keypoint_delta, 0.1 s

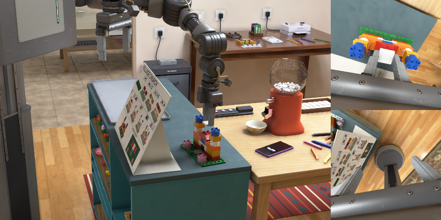R -144 361 1412, 0 100 0, -51 0 -86, 110. L 167 672 1648, 0 100 0, 38 0 -92, 31. Base. Camera 803, 1 36 93, 100 -2 0

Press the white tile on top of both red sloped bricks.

R500500500 L500517500490500527514501471 B500500500
